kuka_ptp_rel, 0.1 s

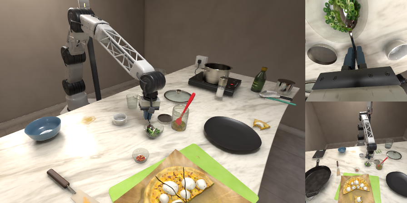R joints -45 25 11 80 -7 68 35, 706 661 55, 3 -12 -99, 22 -97 13, 9. Camera 1360 640 508, -87 6 -49, 5 100 3

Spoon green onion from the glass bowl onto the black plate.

PTP_REL {A1 -0.75, A2 -0.73, A3 0.45, A4 0.71, A5 -3.83, A6 -2.02, A7 2.17}
GRIP(0.2)
